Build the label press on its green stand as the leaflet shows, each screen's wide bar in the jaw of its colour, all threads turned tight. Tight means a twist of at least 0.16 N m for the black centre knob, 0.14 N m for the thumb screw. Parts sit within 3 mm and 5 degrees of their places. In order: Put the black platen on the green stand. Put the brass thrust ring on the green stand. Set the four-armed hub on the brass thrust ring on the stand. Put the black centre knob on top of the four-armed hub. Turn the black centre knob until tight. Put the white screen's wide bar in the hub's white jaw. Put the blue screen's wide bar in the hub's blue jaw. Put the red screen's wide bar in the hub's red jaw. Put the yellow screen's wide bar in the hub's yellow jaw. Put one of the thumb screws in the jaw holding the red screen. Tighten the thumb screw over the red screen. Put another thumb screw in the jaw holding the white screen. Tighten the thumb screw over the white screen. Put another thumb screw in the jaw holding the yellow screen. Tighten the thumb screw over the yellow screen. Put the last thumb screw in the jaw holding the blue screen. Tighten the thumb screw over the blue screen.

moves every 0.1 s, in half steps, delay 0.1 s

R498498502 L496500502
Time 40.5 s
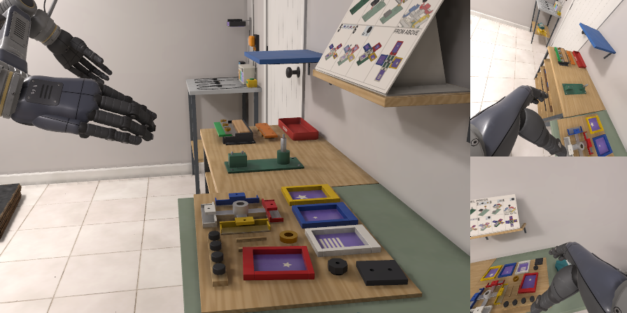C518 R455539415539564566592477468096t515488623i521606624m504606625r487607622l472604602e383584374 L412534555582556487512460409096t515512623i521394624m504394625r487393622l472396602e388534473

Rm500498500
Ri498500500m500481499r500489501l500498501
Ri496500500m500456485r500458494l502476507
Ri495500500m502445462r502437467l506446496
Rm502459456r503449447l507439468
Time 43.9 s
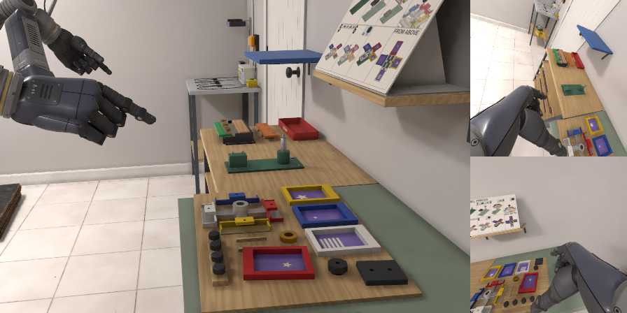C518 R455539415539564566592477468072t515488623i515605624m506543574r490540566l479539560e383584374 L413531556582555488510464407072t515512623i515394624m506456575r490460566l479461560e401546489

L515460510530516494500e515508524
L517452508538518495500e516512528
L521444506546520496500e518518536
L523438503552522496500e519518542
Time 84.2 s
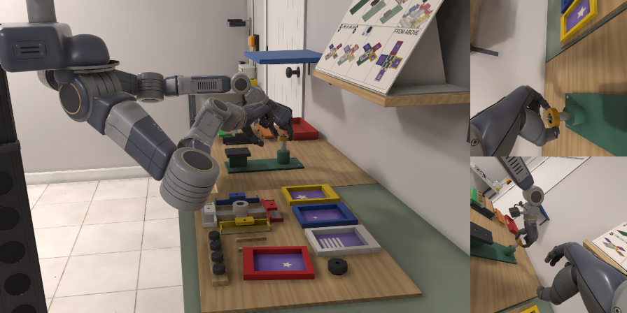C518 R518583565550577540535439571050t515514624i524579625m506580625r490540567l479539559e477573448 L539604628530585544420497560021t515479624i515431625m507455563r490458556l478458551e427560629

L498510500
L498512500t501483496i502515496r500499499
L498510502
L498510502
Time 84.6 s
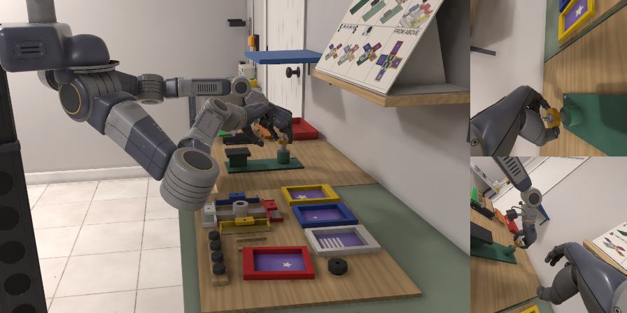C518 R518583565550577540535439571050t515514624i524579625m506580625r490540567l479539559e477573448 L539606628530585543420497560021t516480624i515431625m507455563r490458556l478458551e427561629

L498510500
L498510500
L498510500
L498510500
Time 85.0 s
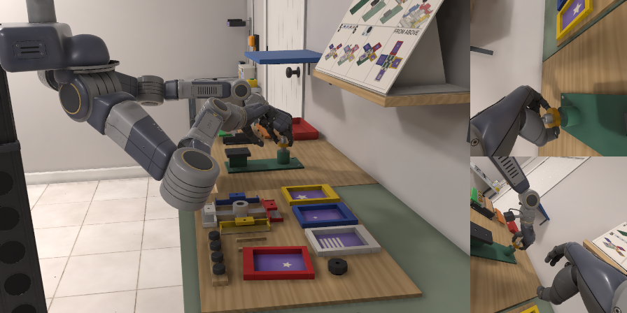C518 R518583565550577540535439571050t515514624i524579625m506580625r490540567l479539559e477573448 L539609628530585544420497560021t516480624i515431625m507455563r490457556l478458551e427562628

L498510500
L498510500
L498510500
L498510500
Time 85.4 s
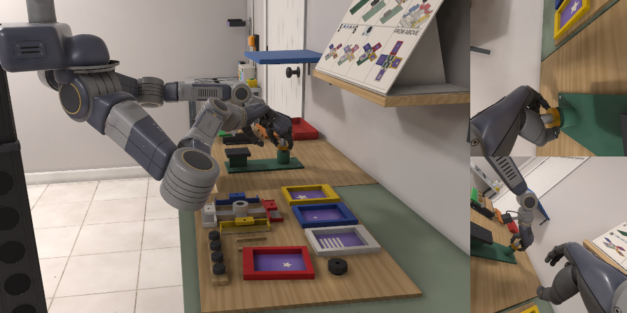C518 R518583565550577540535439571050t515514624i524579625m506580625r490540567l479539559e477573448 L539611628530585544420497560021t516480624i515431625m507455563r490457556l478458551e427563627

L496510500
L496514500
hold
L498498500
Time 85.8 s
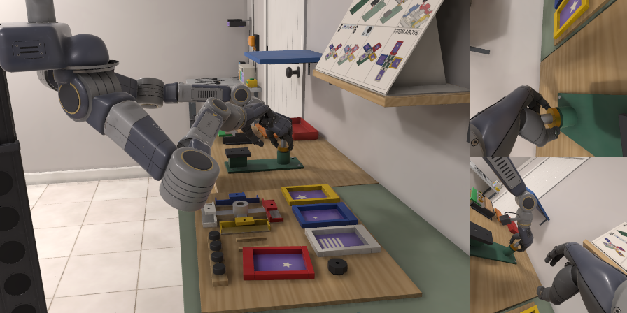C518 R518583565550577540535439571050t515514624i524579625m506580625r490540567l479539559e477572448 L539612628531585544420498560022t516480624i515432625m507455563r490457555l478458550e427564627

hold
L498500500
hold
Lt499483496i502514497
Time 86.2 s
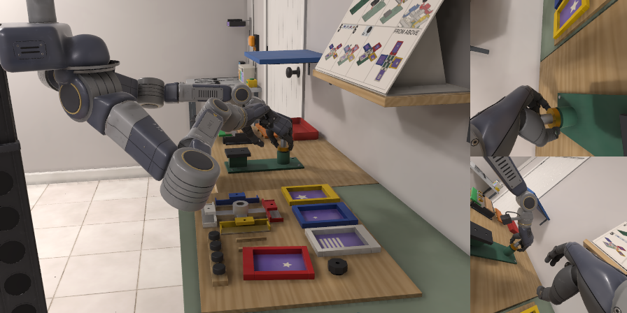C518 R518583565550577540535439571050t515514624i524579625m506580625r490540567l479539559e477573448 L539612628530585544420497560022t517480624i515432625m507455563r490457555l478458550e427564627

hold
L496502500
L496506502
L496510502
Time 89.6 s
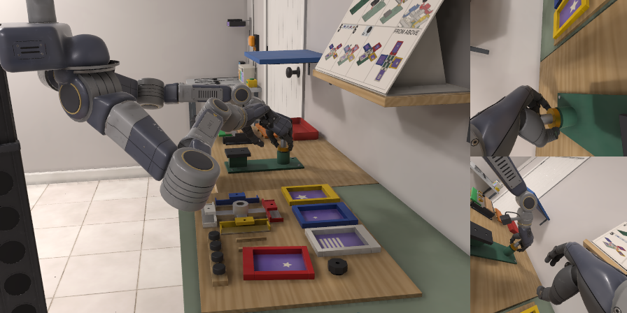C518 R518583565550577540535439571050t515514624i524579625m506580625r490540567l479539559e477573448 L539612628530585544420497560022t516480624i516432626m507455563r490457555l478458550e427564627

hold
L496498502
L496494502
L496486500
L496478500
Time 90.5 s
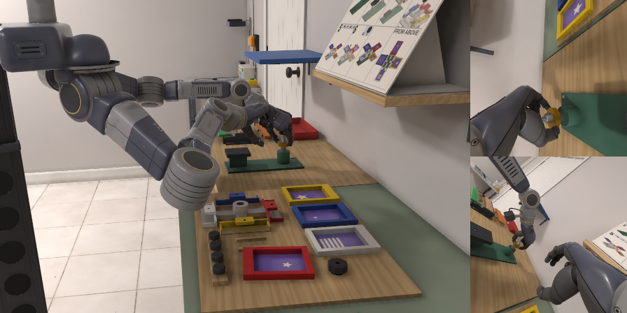C518 R518583565550577540535439571050t515514624i524579625m506580625r490540567l479539559e477572448 L539606628530585544420498560021t516479624i516431626m507455563r490457555l478458550e427562629

L498474500
L498478500
L498484500
L496490500
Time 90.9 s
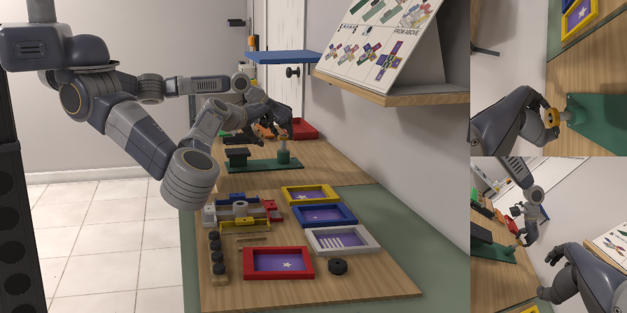C518 R518583565550577540535439571050t515514624i524579625m506580625r490540567l479539559e477572448 L539601629530585544420498560021t516479624i516431626m507455563r490457555l478458550e427560629

L496494498
hold
hold
hold
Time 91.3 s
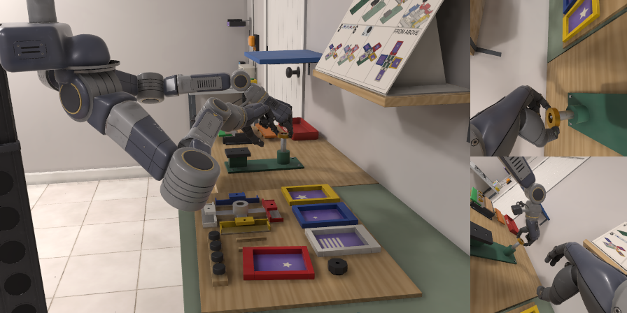C518 R518583565550577540536439571050t515514624i524579625m506580625r490540567l479539559e477573448 L539600629530585544420498560021t516479624i516431626m507455563r490457555l478458550e427560629

hold
hold
L498500498
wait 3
L496500498500500498500
L496506498499500494500
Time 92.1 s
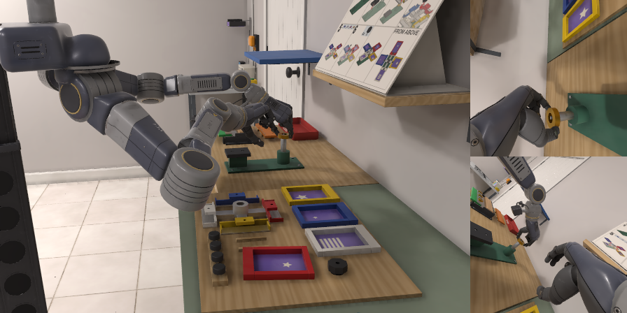C518 R518583565550577540536439571050t515514624i524579625m506580625r490540567l479539559e477573448 L539601628530585544420498560021t516479624i516431626m507455563r490457555l478458550e427560629

L496510500499500492500
L496508500
L496510500
L498510500
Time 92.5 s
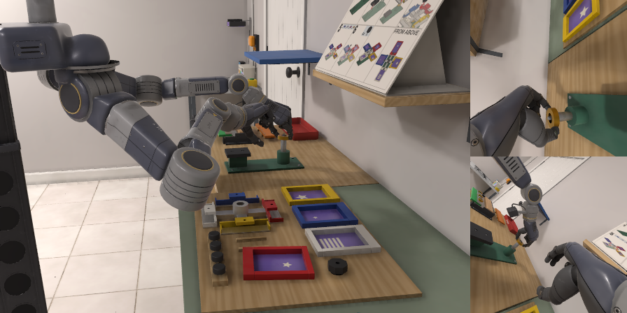C518 R518583565550577540535439571050t515514624i524579625m506580625r490540567l479539559e477573448 L539603628534584543420501560021t516479624i516431626m507455563r490457555l478458550e425563630

L498510500
L498508500
L498510500
L498510500
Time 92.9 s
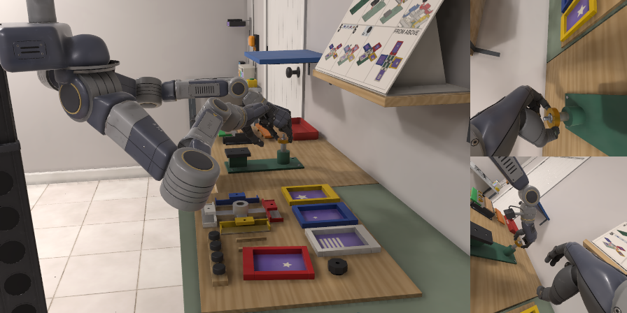C518 R518583565550577540535439571050t515514624i524579625m506580625r490540567l479539559e477573448 L539605628534584543420501560021t516479624i516431626m507455563r490457555l478458550e425564629

L498510500
L498510500
L498496500
hold
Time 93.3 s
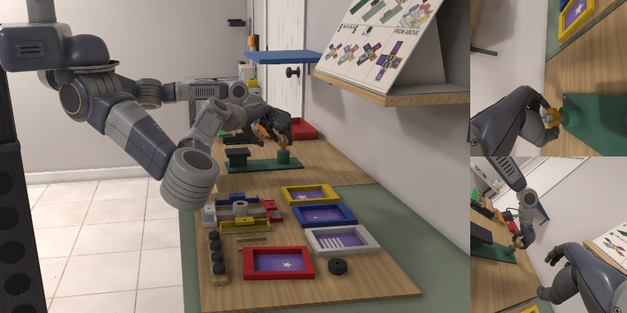C518 R518583565550577540535439571050t515514624i524579625m506580625r490540567l479539559e477573448 L539608628533584543420501560021t516479624i516431626m507455563r490457555l478458550e425565629

hold
hold
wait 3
L498502498
L498508498
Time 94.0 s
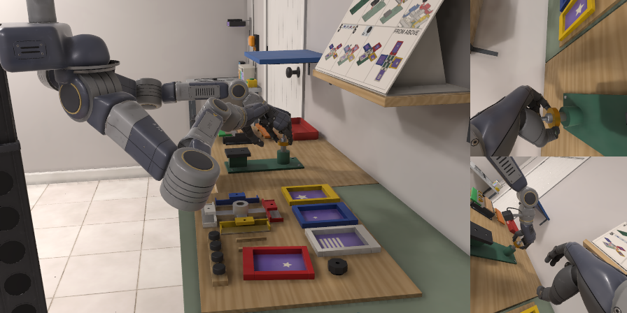C518 R518583565550577540535439571050t515514624i524579625m506580625r490540567l479539559e477572448 L539607628534584543420501560021t516479624i516431626m507455563r490457555l478458550e425565629

L498510500
L498510500
L498510500
L498512500
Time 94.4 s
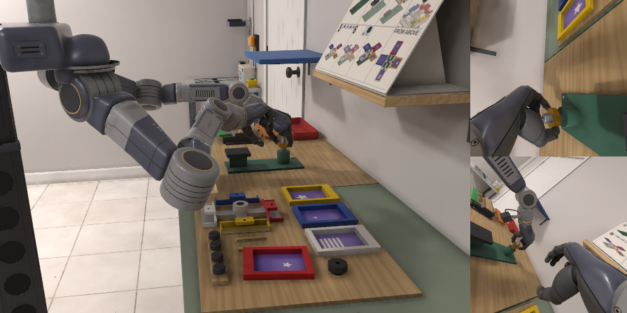C518 R518583565550577540535439571050t515514624i524579625m506580625r490540567l479539559e477573448 L539609628534584543420501560021t516479624i516431626m507455563r490457555l478458550e425566628

L498510500
L498510500
L498510498
L498510498
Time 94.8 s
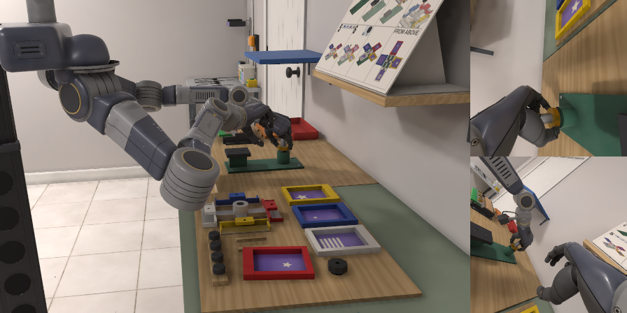C518 R518583565550577540535439571050t515514624i524579625m506580625r490540567l479539559e477572448 L539611628534584543420501560021t516480624i516431626m507455563r490457555l478458550e425567628

L498514500
L498498500
hold
hold
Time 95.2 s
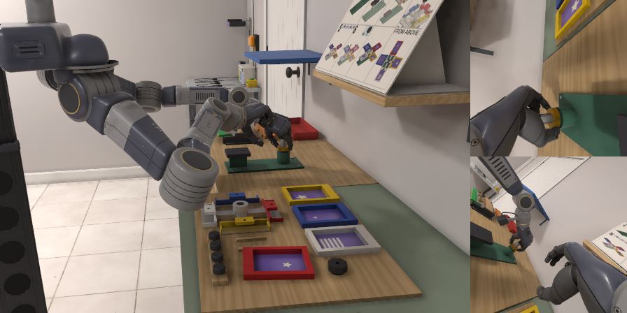C518 R518583565550577540535439571050t515514624i524579625m506580625r490540567l479539559e477573448 L539611628533584543420501560022t516480624i516431626m507455563r490457555l478458550e425567628

hold
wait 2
L498500500
L498504500
L498508500
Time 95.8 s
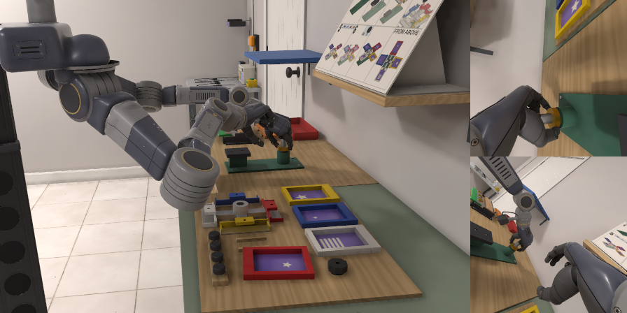C518 R518583565550577540535439571050t515514624i524579625m506580625r490540567l479539559e477572448 L539611628534584543420501560022t516480624i516432626m507455563r490457555l478458550e425567628

L496512500
L496516500
L498500500500500500500
hold
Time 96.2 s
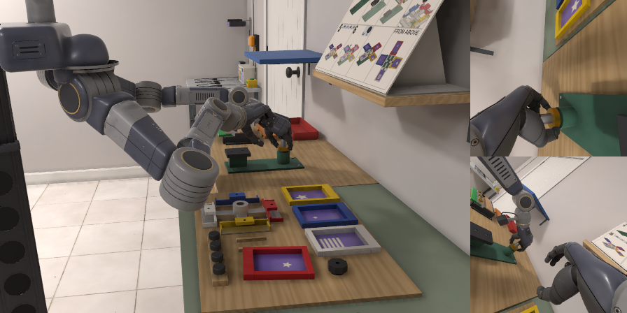C518 R518583565550577540535439571050t515514624i524579625m506580625r490540567l479539559e477573448 L539611628534583543420501560022t516480624i516432626m507455563r490457555l478458550e425567628

L498500500
hold
hold
hold
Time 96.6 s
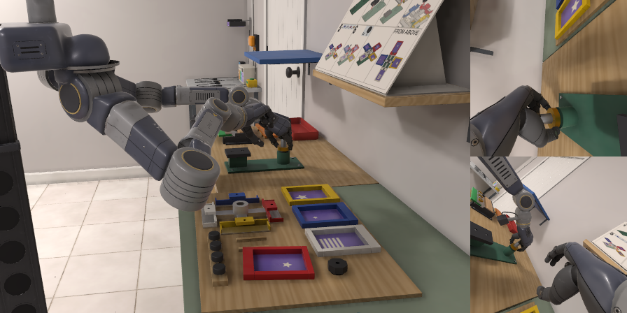C518 R518583565550577540536439571050t515514624i524579625m506580625r490540567l479539559e477573448 L539611628534583543420501560022t516480624i516432626m507455563r490457555l478458550e425567628

hold
L498504500498500500500
L498508500
L496512500
L496516500
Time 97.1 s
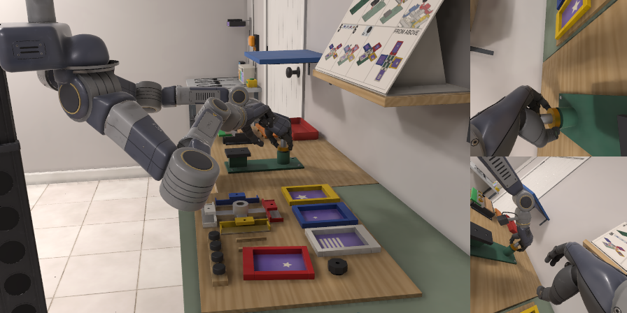C518 R518583565550577540535439571050t515514624i524579625m506580625r490540567l479539559e477572448 L539611628534584543420502560022t516480624i516432626m507455563r490457555l478458550e425567628

L498500500
hold
L498500500
hold
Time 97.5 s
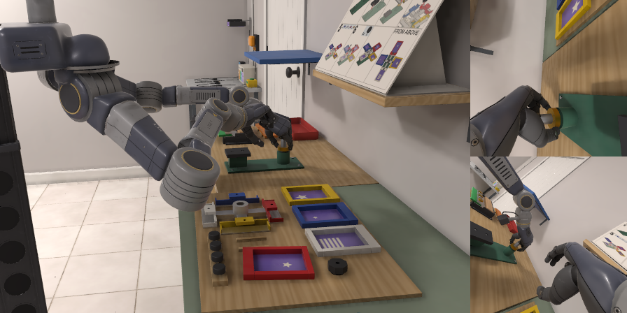C518 R518583565550577540535439571050t515514624i524579625m506580625r490540567l479539559e477573448 L539611628534584543420501560022t516480624i516432626m507455563r490457555l478458550e425567628

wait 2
L496496500
L496494500
L498486500
L498478500t502483497i501515496
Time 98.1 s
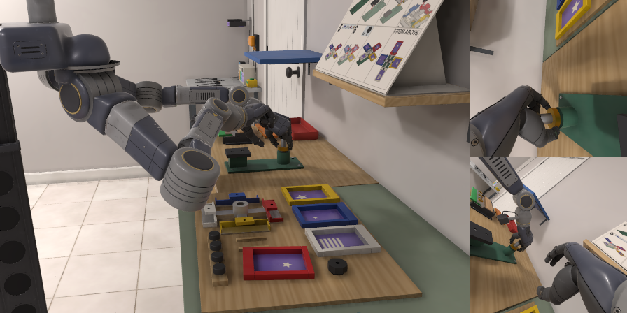C518 R518583565550577540536440571050t515514624i524579625m506580625r490540567l479539559e477573448 L539611628533584543420501560022t516480624i516432626m507455563r490457555l478458550e425567628

L498474500
L498472500
L498470498
L498470498
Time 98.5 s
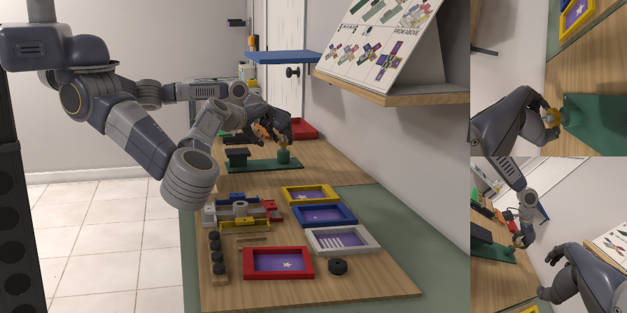C518 R518583565550577540535439571050t515514624i524579625m506580625r490540567l479539559e477572448 L539605628534584543420501560022t517480624i515432626m507455563r490457555l478458550e425565629

L498474500
L498478500t499484497
L498484500
L498488500
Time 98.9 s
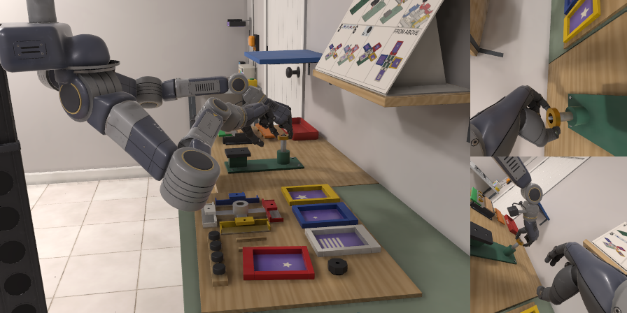C518 R518583565550577540535439571050t515514624i524579625m506580625r490540567l479539559e477572448 L539601628534584543420502560022t517480624i515432626m507455563r490457555l478458550e425563629

L496494498
hold
hold
hold
Lt499483497
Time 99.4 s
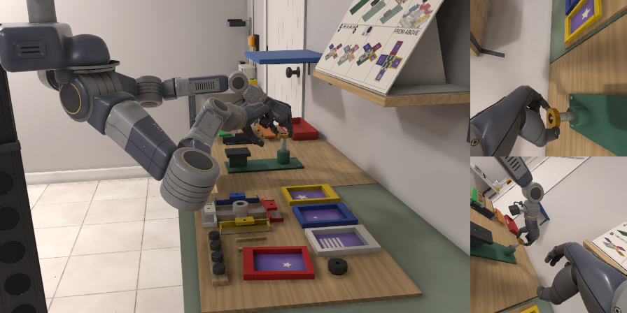C518 R518583565550577540536439571050t515514624i524579625m506580625r490540567l479539559e477573448 L539600628534584543420502560022t516480624i515432626m507455563r490457555l478458550e425563630

L500502500502500504500
L500506500505500505500
L500508498504500503500
L498510498502500502500
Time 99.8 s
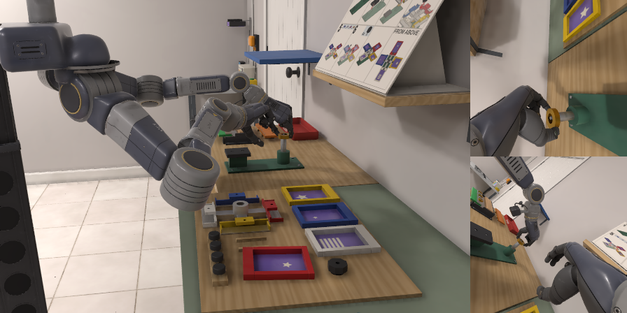C518 R518583565550577540536439571050t515514624i524579625m506580625r490540567l479539559e477573448 L539601628532584544420498560022t514480624i515432626m507455563r490457555l478458550e427562628

L496512498
L496514498t503484497
L498496500
hold
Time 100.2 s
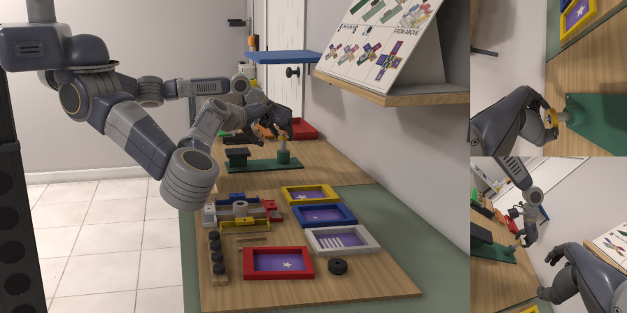C518 R518583565550577540535439571050t515514624i524579625m506580625r490540567l479539559e477573448 L539604628531584545420497560022t514480624i515432626m507455563r490457555l478458550e427563628

hold
hold
hold
Lt501482496
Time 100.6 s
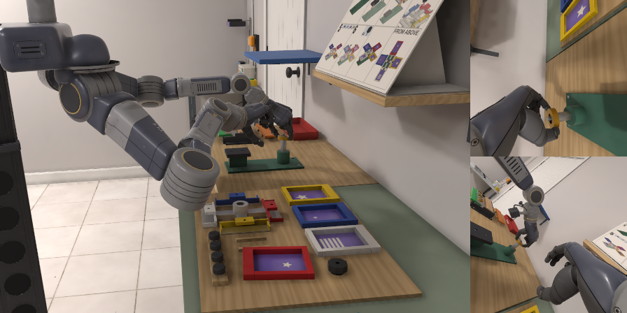C518 R518583565550577540535439571050t515514624i524579625m506580625r490540567l479539559e477573448 L539603628531584545420497560022t515480624i515432626m507455563r490457555l478458550e427562628

hold
L498496500
L498492500
L498488500t500483497
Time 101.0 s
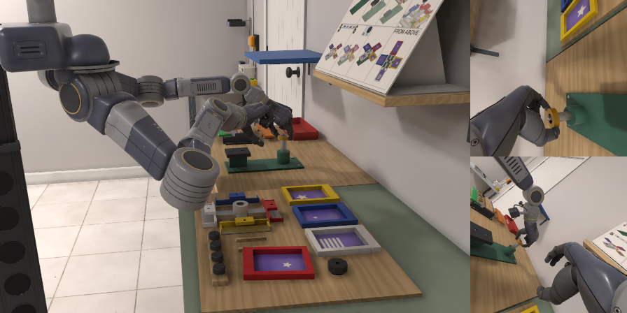C518 R518583565550577540535439571050t515514624i524579625m506580625r490540567l479539559e477572448 L539602628531584545420497560022t516480624i515432626m507455563r490457555l478458550e427562628

L498488500
L498490498
L498490498
hold
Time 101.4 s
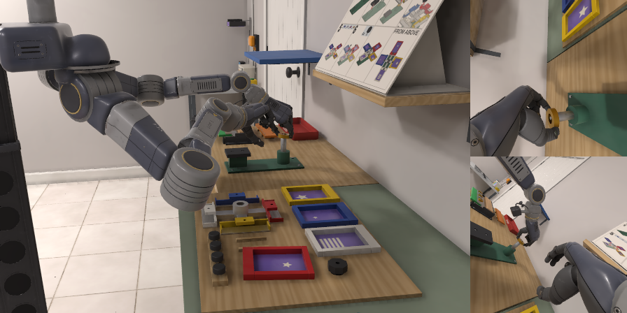C518 R518583565550577540536439571050t515514624i524579625m506580625r490540567l479539559e477573448 L539601628531584545420497560022t515480624i515432626m507455563r490457555l478458550e427561628

hold
hold
L496498500503500496500
L494500499511500489500
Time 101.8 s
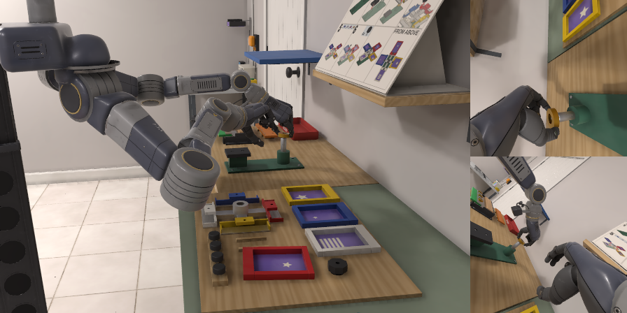C518 R518583565550577540536439571050t515514624i524579625m506580625r490540567l479539559e477573448 L540600628532583546420498560022t515480625i515432626m507455563r490457555l478458550e427562629

L492506497512500486500
L494510497509500489500
L496508498507500493500
L496510498
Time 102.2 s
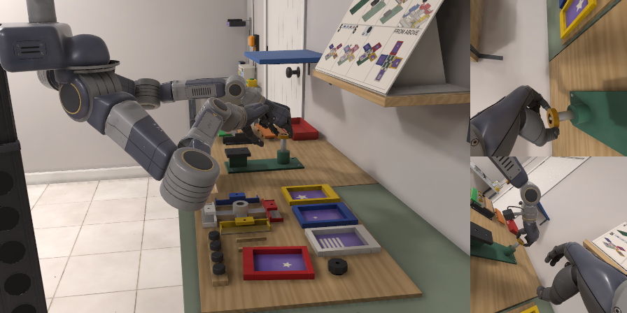C518 R518583565550577540535439571050t515514624i524579625m506580625r490540567l479539559e477573448 L539602628538577552420500560022t515480625i515432626m507455563r490457555l478458550e423565631

L498510498502500498500
L498510500
L498510500
L498496500
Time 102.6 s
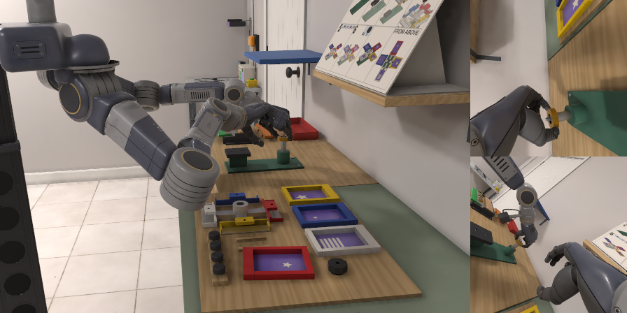C518 R518583565550577540535439571050t515514624i524579625m506580625r490540567l479539559e477572448 L539604628539576552420500560022t515480625i515432626m507455563r490457555l478458550e423567630

hold
hold
hold
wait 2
L498500500
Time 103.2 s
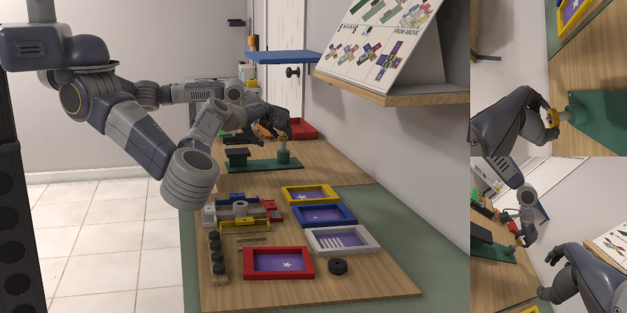C518 R518583565550577540535439571050t515514624i524579625m506580625r490540567l479539559e477573448 L539603628539576552420500560022t515480625i515432626m507455563r490457555l478458550e423567630

L498504500
L498508500
L498510500
L498512500
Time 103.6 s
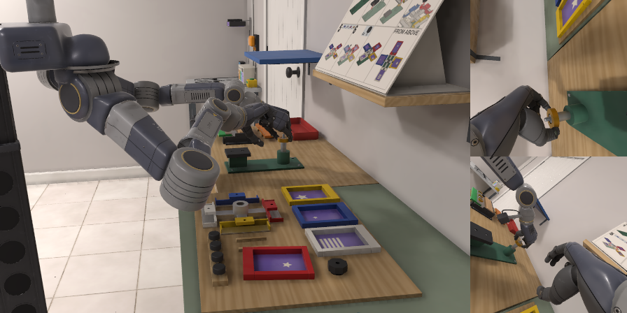C518 R518583565550577540535439571050t515514624i524579625m506580625r490540567l479539559e477572448 L539605628539576552420500560022t515480625i515432626m507455563r490457555l478458550e423567630

L498510500
L498510500
L498510500
L498510500
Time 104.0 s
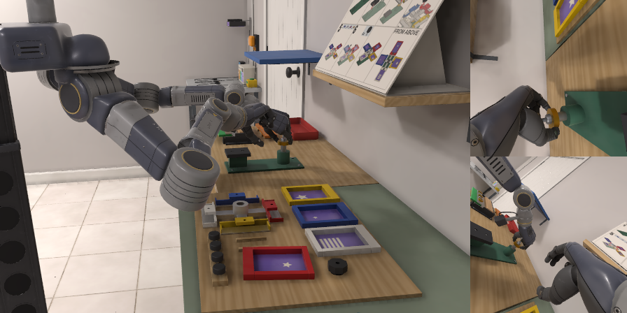C518 R518583565550577540535439571050t515514624i524579625m506580625r490540567l479539559e477573448 L539607628539576552420500560022t515480625i515432626m507455563r490457555l478458550e423568629

L498510500
L498510500
L498510500
L498510500
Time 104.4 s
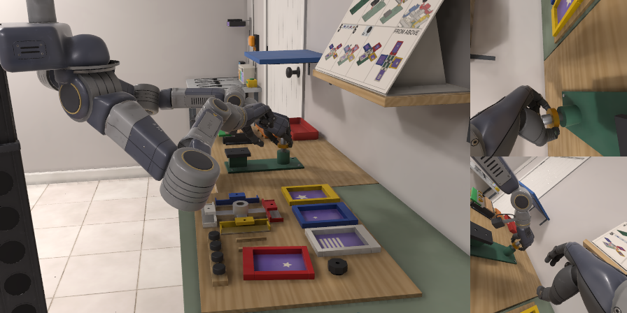C518 R518583565550577540535439571050t515514624i524579625m506580625r490540567l479539559e477573448 L539610628539576552420500560022t515480625i515432626m507455563r490457555l478458550e423570629

L498510500
L498510500
L498510500
L498510500
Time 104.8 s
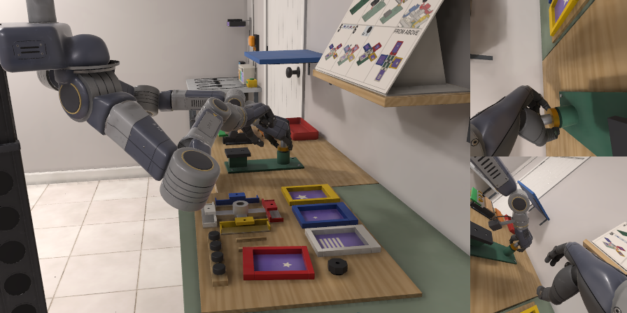C518 R518583565550577540535439571050t515514624i524579625m506580625r490540567l479539559e477573448 L539612628539576552420500560022t515480625i515432626m507455563r490457555l478458550e422571628

L498510500
hold
hold
hold
Re495514505
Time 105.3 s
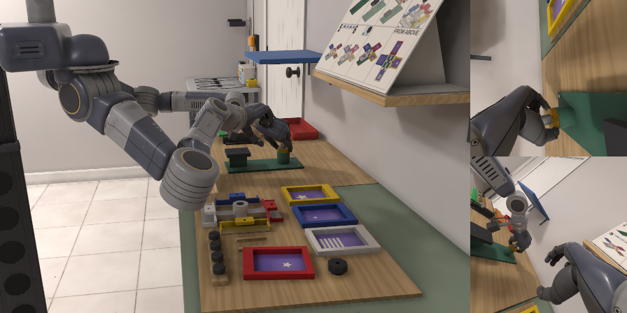C518 R518583565550577540535439571050t515514624i524579625m506580625r490540567l479539559e477573448 L539613628539575553420500560022t515480625i515432626m507455563r490457555l478458550e422571628

Re485536512
Re478550517
Re474554521
Re471552524 Lt502483496i502514496
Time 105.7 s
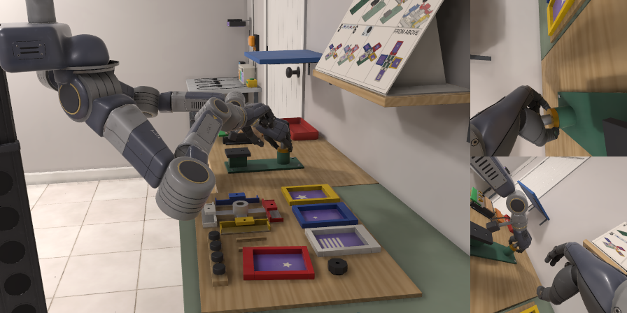C518 R518583565550577540536439571050t515514624i524579625m506580625r490540567l479539559e472582451 L539613628539575553420500560022t514480625i515432626m507455563r490457555l478458550e422571628

Re478538519
hold
hold
R500498498
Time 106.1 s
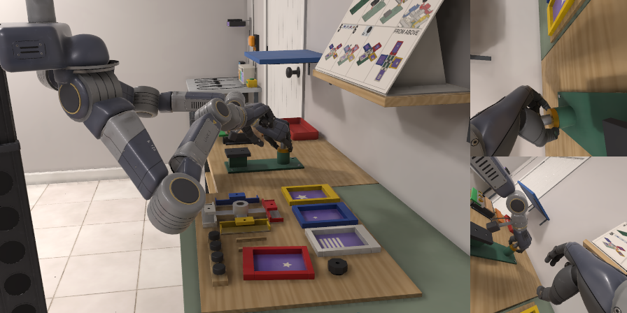C518 R518583565550577540535439571050t515514624i524579625m506580625r490540567l479539559e469587453 L539613628539575553420500560022t515480624i515432625m507455563r490457555l478458550e422571628

R501494494498498498500
R506490485494496497500 Lt502487498i502510498
R514484470487492494500 Lt501496499i501504499
R523482457483488490500 L498502502t500501500i500499500
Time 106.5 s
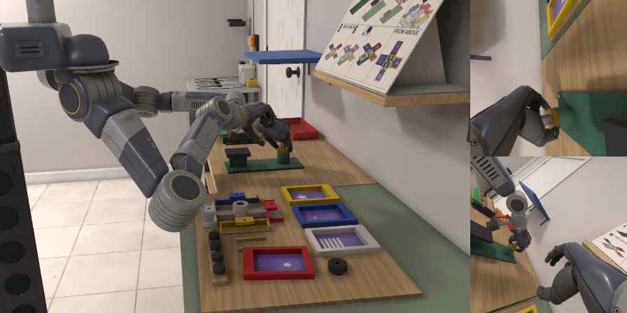C518 R519582562551577539533441574050t515514624i524579625m506580625r490540567l479539559e472580448 L539613628539575553420500560022t515481624i515432625m507455563r490457555l478458550e422571628

R529484442478484489500 L498500502t500502500i500498500
R534488433476480487500 L498496502t500503500i500497500
R534494431476480487500 L496488502t500504500i500496500
R532500436476482489500e493338461 L496478502t500504500i500493500m500501505r500503503l501502503
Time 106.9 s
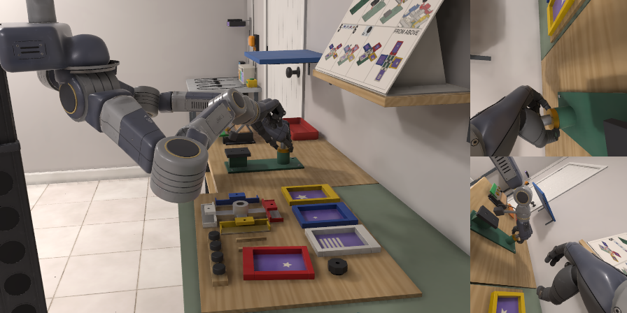C518 R527579549554578532517452586050t515514624i524579625m506580625r490540567l479539559e473551434 L539613628539575553420500560027t515484624i515429625m507455563r490457555l478458550e423571628

R525506445479484491500e492364487 L496472500t500501500m500502507r500502506l500501503e500494502
R523512455481488490500e492418497 L496468500t501498500m500502508r500501505l501502506e505484505
R521516461483490490500e491492493 L496466500m500500506r500500507l500501503e507480507
R518524464483488490500e488548487 L498458500t500498500m500499504l501502503e507476507
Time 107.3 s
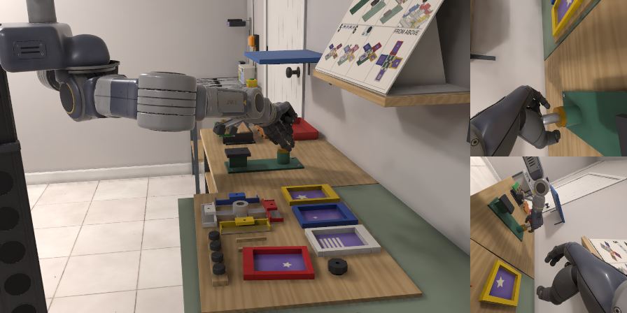C518 R533581537557578526504466594050t515514624i524579625m506580625r490540567l479539559e470533431 L539607628539576552420500560030t515485624i515423625m507457571r490459561l478460555e423568630

R514534466483484490500e491568491 L498446498t500499500r500501504l501501503
R511536472485486492500 L498440498r500500502
R506526481489490493500 L496450500m500500501r500500501
R503514490493496495500 L496466500l500500501
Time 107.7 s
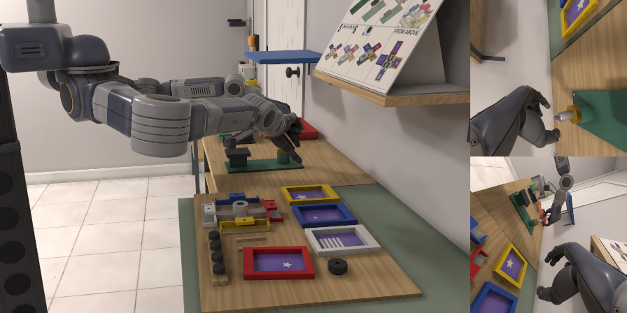C518 R537588530559577523493476597050t515514624i524579625m506580625r490540567l479539559e468545429 L539596628539576552420500560030t515484624i515423625m507456574r490460566l479461559e423563632

R500504498496498498500 L496480502
R498500500
L498496500
hold
